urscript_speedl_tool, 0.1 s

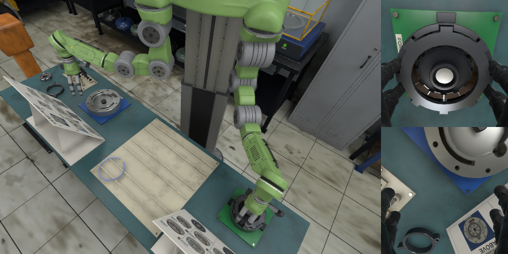R -561 806 909, 0 100 0, 13 0 -99, 126, tips 18 -74 147, 18 74 147, -18 74 147, -18 -74 147. L 276 852 267, 0 100 0, -63 0 -77, 110, tips 18 64 147, 18 -62 147, -18 -62 146, -18 63 147. Base. Camera 917, 4 78 62, 100 -5 0

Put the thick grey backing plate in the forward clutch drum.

speedl(in_tool([0.000, 0.000, 0.000, 0.00, 0.00, 0.00]), a=5) # right
rq_move(0) # right
set_thumb([0.000, 0.000, 0.000]) # right
set_index([0.000, 0.000, 0.000]) # right
set_middle([0.000, 0.000, 0.000]) # right
set_ring([0.000, 0.000, 0.000]) # right
speedl(in_tool([0.000, 0.000, 0.000, 0.00, 0.00, 0.00]), a=5) # left
rq_move(31) # left
set_thumb([0.000, 0.022, 0.000]) # left
set_index([0.000, -0.012, -0.010]) # left
set_middle([0.000, -0.012, -0.010]) # left
set_ring([0.000, 0.012, -0.010]) # left
set_base([0.000, 0.000, 0.00])
